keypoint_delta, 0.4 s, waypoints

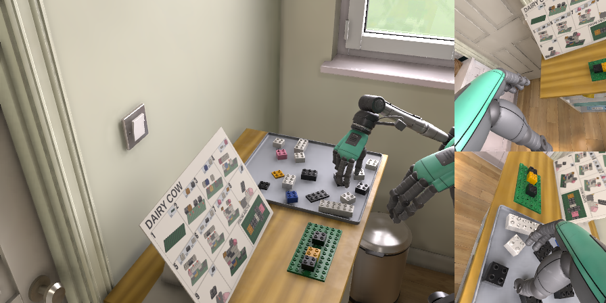R 326 847 1145, -1 100 0, -67 -1 -74, 56, tips 15 11 124, 24 82 126, 6 82 126, -10 40 66, -21 39 60. L 329 562 663, 0 100 0, 100 0 2, 96, tips 15 12 123, 21 -106 124, 4 -106 125, -13 -107 122, -28 -104 102. Base. Camera 909, -2 54 84, 100 5 0

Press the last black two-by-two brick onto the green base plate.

R534513506500499508505500491t500500500i500500500m500500500r500500500l500500500 L500500500 B500500500
